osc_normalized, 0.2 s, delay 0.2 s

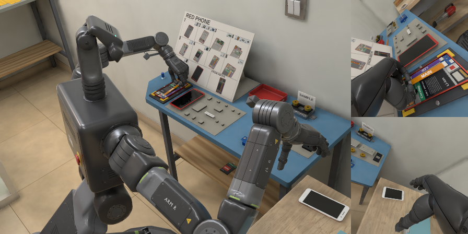R 430 -424 248, 0 0 -100, 100 0 0, 96, tips 15 -12 123, 21 106 124, 4 106 125, -13 107 122, -28 104 102. L 482 415 12, 2 -7 -100, -27 96 -7, 2, tips 18 -34 106, 19 -57 108, 6 -44 66, -10 -41 59, -21 -41 54. Base. Camera -128 -988 993, 30 74 -60, 88 -45 -12

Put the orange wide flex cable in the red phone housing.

[0.000, 0.000, 0.000, 0.000, 0.000, 0.000, -1.00, 0.000, 0.000, 0.000, 0.000, 0.000, 0.000, 0.000, 0.000, 0.000, 0.000, 0.000, 0.000, 0.000, 0.000, 0.000, 0.002, -0.006, 0.000, 0.000, 0.000, 0.000, 0.99, 0.000, 0.000, 0.000, 0.000, 0.000, 0.000, 0.000, 0.000, 0.000, 0.000, 0.000, 0.000, 0.000, 0.000, 0.000, 0.000, 0.000, 0.000]
